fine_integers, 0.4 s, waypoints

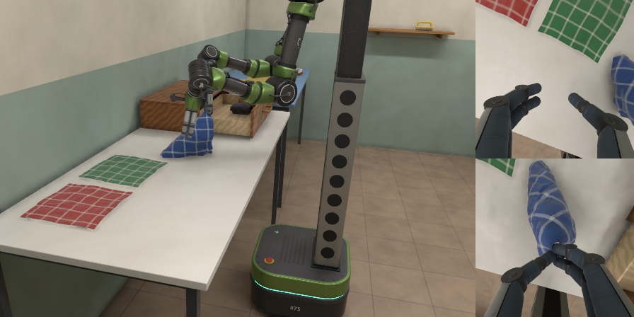R 455 154 188, 2 1 -100, 40 -92 0, 0, tips 0 -7 145, 12 5 146, -12 4 146. L 445 459 191, 20 6 -98, 31 -95 0, 42, tips 0 30 146, 12 -29 147, -12 -29 147. Base. Camera -32 1772 642, 20 -91 -37, -97 -22 3
45538,15361,18794,-30654,-6447,-339,0,0,-682,14475,1152,550,14609,-1152,398,14614,44495,45914,19086,-30553,-4784,-3283,4162,0,2988,14569,1151,-2853,14689,-1152,-2915,14703,0,0,0

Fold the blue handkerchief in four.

42173,12511,14712,-30861,-5723,-57,0,0,297,13974,1151,-244,14258,-1151,-374,14265,44499,45915,19084,-30554,-4784,-3282,4134,0,2976,14562,1151,-2865,14682,-1151,-2927,14697,-2,-11,2
